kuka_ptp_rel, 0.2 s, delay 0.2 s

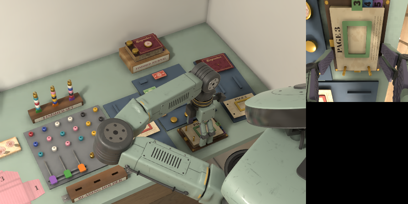R joints -29 102 86 129 78 85 12, 522 -222 29, 0 0 -100, -93 38 0, 89. Torso joints 618. Base. Camera -27 692 1328, 42 -52 -74, -76 -64 2

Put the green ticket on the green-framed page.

PTP_REL {A1 0.27, A2 1.19, A3 -2.35, A4 -4.14, A5 -2.46, A6 2.17, A7 3.21}
GRIP(48.6)
